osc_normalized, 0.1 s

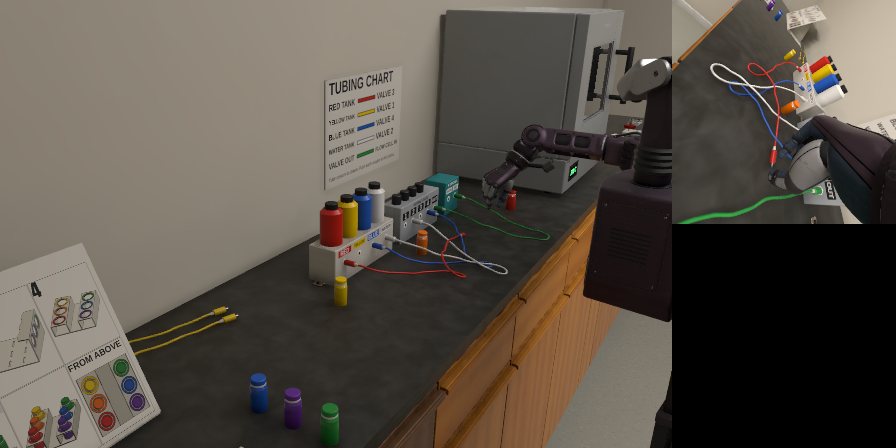R 510 -337 103, 18 -7 -98, 36 93 0, 9, tips 12 24 104, 13 54 106, 5 37 63, -8 34 55, -18 33 50. Base. Camera -245 1173 653, 62 -71 -35, -75 -66 1

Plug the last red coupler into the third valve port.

[0.022, 0.051, 0.005, 0.001, 0.001, -0.062, 0.78, 0.000, 0.000, 0.000, 0.000, 0.000, 0.000, 0.000, 0.000, 0.000, 0.000, 0.000, 0.000, 0.000, 0.000, 0.000, 0.000, 0.000, 0.000]
